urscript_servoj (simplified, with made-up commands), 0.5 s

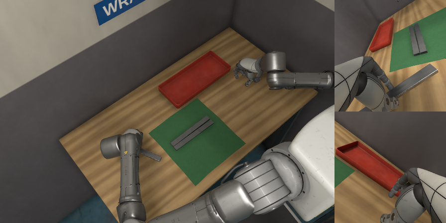R joints 25 41 -49 122 15 -79 57, 563 -168 134, 0 0 -100, 99 15 0, 25, tips 14 22 134, 17 80 136, 6 47 80, -11 43 71. L joints 12 56 -24 101 76 -55 -36, 549 381 54, 0 0 -100, -57 82 0, 9, tips 16 -32 134, 17 -66 135, 7 -47 71, -11 -45 63. Torso joints 844. Base. Camera -31 541 1269, 47 -25 -85, -51 -86 -3
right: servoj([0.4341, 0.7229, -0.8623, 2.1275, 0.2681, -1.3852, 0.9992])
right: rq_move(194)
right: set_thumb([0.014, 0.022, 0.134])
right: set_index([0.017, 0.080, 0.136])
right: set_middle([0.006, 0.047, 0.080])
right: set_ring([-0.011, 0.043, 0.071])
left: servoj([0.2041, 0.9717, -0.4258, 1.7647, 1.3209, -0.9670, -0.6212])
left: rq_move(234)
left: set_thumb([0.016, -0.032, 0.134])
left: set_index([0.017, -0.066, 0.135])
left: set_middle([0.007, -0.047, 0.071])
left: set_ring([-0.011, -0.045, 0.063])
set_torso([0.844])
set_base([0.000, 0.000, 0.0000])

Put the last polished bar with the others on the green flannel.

right: servoj([0.4339, 0.7223, -0.8627, 2.1257, 0.2673, -1.3839, 0.9990])
right: set_index([0.016, 0.080, 0.136])
left: servoj([0.1013, 0.7771, -0.4379, 1.9927, 0.7258, -1.0252, 0.0328])
left: rq_move(255)
left: set_thumb([0.016, -0.044, 0.131])
left: set_index([0.019, -0.055, 0.132])
left: set_middle([0.007, -0.048, 0.068])
left: set_ring([-0.011, -0.045, 0.061])
set_base([0.000, 0.000, -0.0002])
